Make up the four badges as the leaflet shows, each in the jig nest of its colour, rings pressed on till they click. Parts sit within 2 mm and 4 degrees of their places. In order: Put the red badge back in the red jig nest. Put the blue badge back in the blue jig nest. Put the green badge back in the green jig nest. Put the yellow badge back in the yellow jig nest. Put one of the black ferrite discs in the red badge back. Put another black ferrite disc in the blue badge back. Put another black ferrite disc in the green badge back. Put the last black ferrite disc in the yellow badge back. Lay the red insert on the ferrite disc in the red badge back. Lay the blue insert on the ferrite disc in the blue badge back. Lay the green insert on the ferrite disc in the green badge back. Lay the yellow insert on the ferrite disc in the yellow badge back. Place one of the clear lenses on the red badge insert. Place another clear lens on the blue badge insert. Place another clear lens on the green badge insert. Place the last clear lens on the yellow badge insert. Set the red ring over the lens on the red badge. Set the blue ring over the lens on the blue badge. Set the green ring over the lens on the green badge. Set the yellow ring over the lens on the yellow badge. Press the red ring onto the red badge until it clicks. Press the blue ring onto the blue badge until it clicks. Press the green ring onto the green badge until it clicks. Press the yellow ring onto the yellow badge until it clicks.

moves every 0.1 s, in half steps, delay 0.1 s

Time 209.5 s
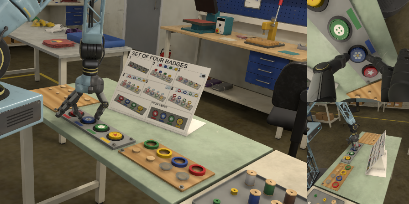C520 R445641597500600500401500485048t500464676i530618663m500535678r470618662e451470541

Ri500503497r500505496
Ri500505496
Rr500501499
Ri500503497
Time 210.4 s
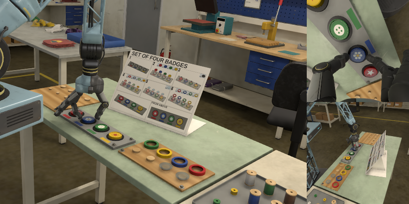C520 R445641597500600500401500485049t500463676i530624657m500535678r470623659e451470541

R509478492t500498500m500502500
R521482478500502500500
R539490460500504500500
R556494442500504500500
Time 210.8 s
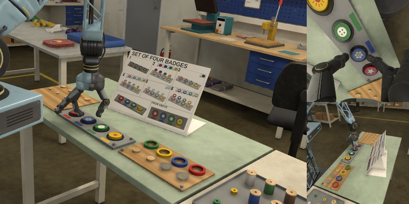C520 R447638595500600500401500486052t500462676i530624657m500536678r470623659e451467538

R566496430500504500500
R573498423500504500500
R576500420500504500500
R575500419500506500500
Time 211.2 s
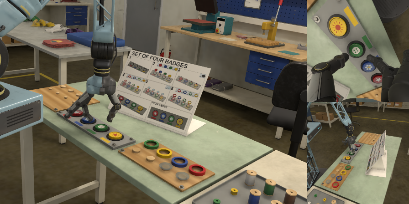C520 R463637579500600500401500489053t500461676i530624657m500537678r470623659e460464524

R575500419500506500500
R576500420500506500500
R576500420499506501500
R576500420499506501500
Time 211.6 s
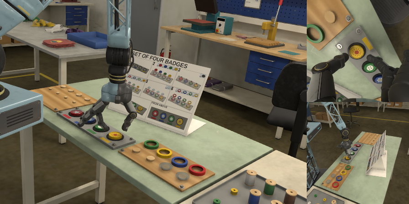C520 R479637561500600500400500494053t500461676i530624657m500537678r470623659e469463510

R576500420499506499500
R576500420499506499500
R576500420500506500500
R576500418500506500500
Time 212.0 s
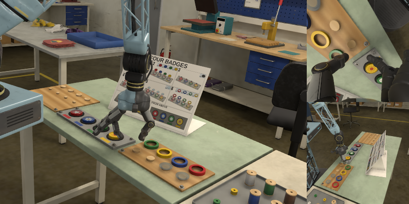C520 R494637546500600500400500497053t500461676i530624657m500537678r470623659e475463499

R578500419
R575500422499504499500
R572502424499506499500
R566504433501506499500
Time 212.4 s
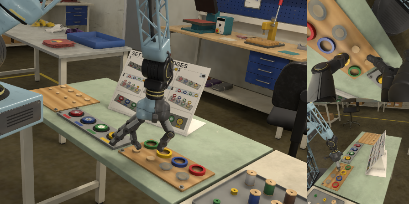C520 R511637528499600500400499501053t500461676i530624657m500537678r470623659e481465482

R551506446501506499500
R535508462
R521508478499504499500
R512506489
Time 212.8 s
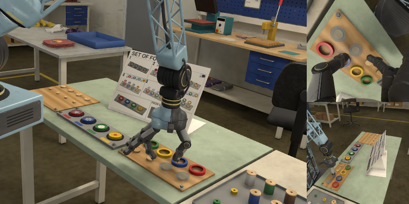C520 R523638515500600501400500505053t500461676i530624657m500537678r470623659e486468471

R506504495
R503504497500502500500
R500502500
hold
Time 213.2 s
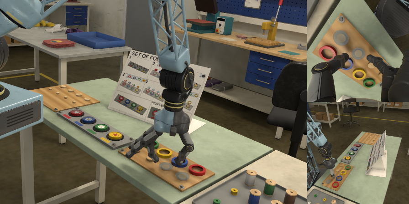C520 R524639514500600500400500507053t500461676i530624657m500537678r470623659e486469471

hold
hold
hold
R500502500
R497506500
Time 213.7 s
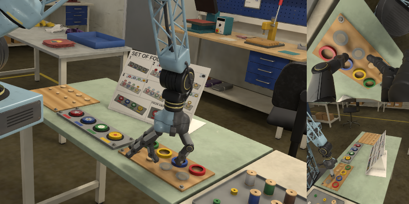C520 R524640514500600500400500507053t500461676i530624657m500537678r470623659e486469471

R497508500
R496508498
R499510499
R499510499
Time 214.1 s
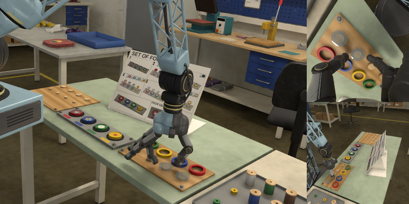C520 R523641514500600500400500507053t500461676i530624657m500537678r470623659e487470472

R500508500
R500508500
R500508500
R499506501
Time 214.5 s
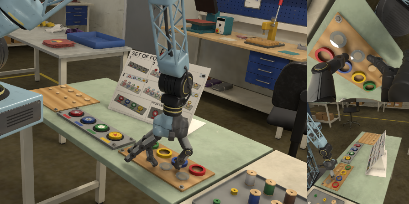C520 R523643514500600500400500507053t500461676i530624657m500537678r470623659e488471473

R499504501
R500506500
R500506500
R500500500
hold
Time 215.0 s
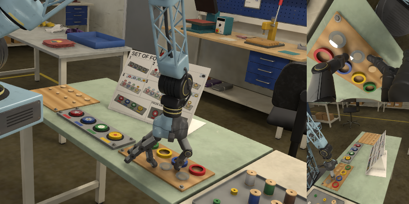C520 R523644514500600500400500507053t500461675i530624657m500537678r470623659e489472473

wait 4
Rt500503500m500497500r500502498
Rt500504500m500495500
Rt500504500
Rt500504500m500495500
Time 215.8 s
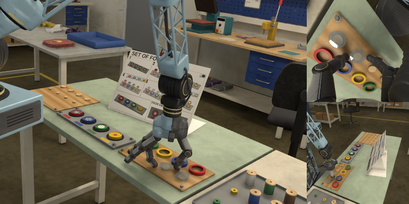C520 R523644514500600500400500507049t500463676i530624657m500535678r470622659e489472473

R500500500t500504500m500495500
Rt500504500
Rt500501500i500500501m500498500
Ri500496503m500498499r500500499
R500498500i500495505r500499501
R500492500t500502500i500494505m500496499
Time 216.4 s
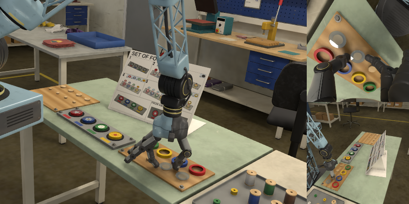C520 R523644514500600500400500507042t500466676i530622659m500531678r470620661e488472473

R500484500i500495504r500501499
R500476500
R500480500
R500490500i500499501m500497500r500498501
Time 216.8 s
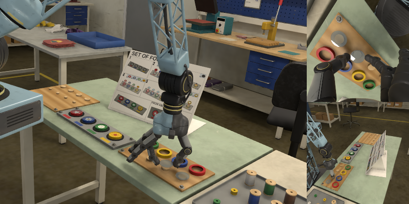C520 R523640514500600500400500507042t500466676i530617663m500531678r470620661e486469471

R500498500
Ri500499501r500496503
hold
R497496503500498500500
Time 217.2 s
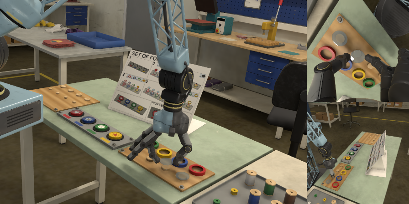C520 R523640514500600500400500507042t500466676i530616664m500531678r470617663e486469471

R490490510
R477486525500496500500
R456488547
R440492565499494501500
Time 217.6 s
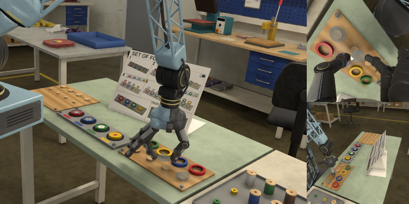C520 R518637519500600500400500504042t500466676i530616664m500531678r470615665e484466475

R430496574499494501500
R425498578500494500500
R424498580500494500500
R422500581500494500500
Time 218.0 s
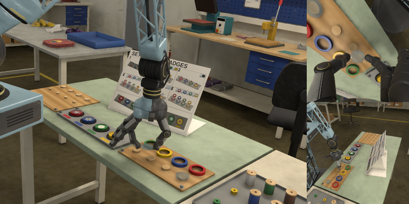C520 R502637536500600500400500500042t500466676i530616664m500531678r470615665e478464491

R424500582500492500500
R424500580500492500500
R424500580501494501500
R424500580501494501500
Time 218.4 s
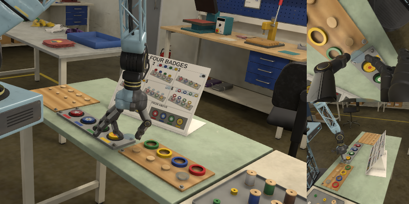C520 R488637552500600500400500495042t500466676i530616664m500531678r470615665e472463503

R425498581500492500500
R425500581500492500500
R425502578501494501500
R434504570501494501500
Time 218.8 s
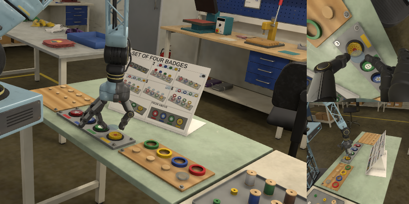C520 R471637570500600500401500490042t500466676i530616664m500531678r470615665e465463517

R447506558
R462512538500496500500
R481516518500496500500
R496516507501496501500
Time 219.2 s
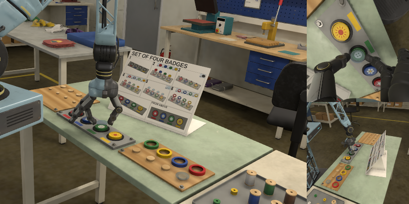C520 R461639581500600500401500486042t500466676i530616664m500531678r470615665e459466529

R500512503
R500506500
hold
R499500499
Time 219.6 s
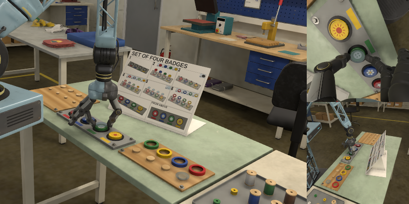C520 R460641581500600500401500485042t500466676i530616664m500531678r470615665e460468530

hold
hold
R500500500499500499500t500501500m500498500
Rt500501500m500499500
Rt500499500m500501500
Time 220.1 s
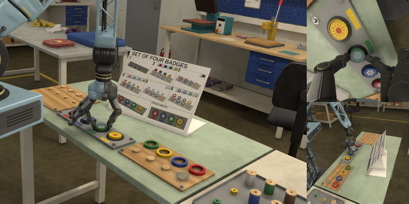C520 R460641581500600500401500485042t500466676i530616664m500531678r470615665e460468530

hold
Rt500498500m500501500
Rt500498500m500501500
Rt500497500i500501499m500504500r500501499
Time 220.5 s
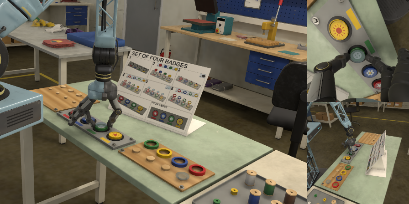C520 R460641581500600500401500485044t500465676i530616664m500532678r470615665e460467530

Rt500498500i500505496r500505496
Ri500507495r500507494
Ri500506495r500507495
Ri500504497r500505496
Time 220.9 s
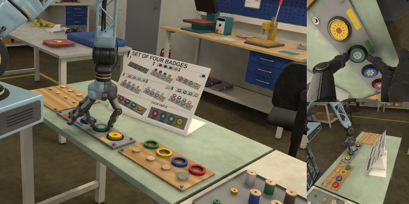C520 R460641581500600500401500485050t500462676i530622660m500536679r470620660e460467530

Ri500503497
Ri500503497
Rr500501499
hold
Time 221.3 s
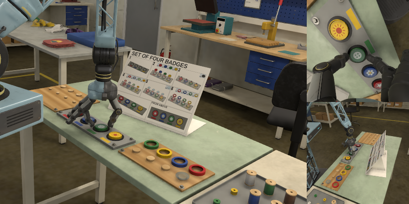C520 R460641581500600500401500485050t500462676i530624657m500536679r470624658e460467530

hold
R500488500
R503480497t500499500
R512480486m500501500
R525486474
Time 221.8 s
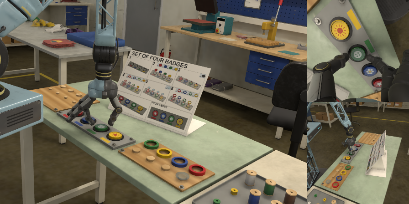C520 R461638580500600500401500485051t500462676i530625657m500536679r470625657e460465527

R545492455t500499500
R559496437
R567498426
R573498423
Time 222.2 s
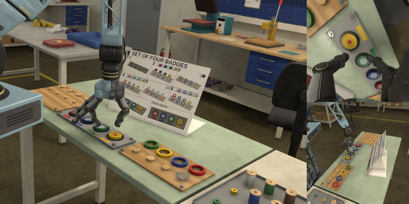C520 R471637569500600500401500485052t500461676i530625657m500537679r470625657e466463516

R575500422
R573500420
R573500420
R575500422
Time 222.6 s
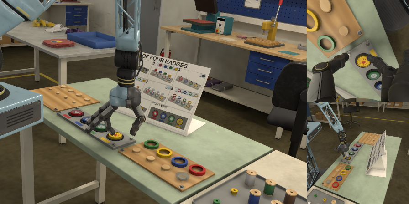C520 R486637554500600500401500485052t500461676i530625657m500537679r470625657e472463505

R573500423
R573500423
R575500422
R575500422
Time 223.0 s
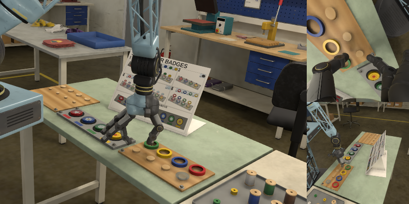C520 R504637535500600500401500485052t500461676i530625657m500537679r470625657e481465485

R575500422
R575498422
R575500422
R573502423
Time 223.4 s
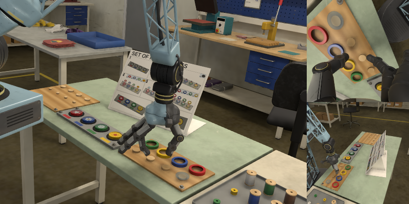C520 R520637518500600500401500485052t500461676i530625657m500537679r470625657e486468468

R564504431
R556504442
R539508460
R525508474
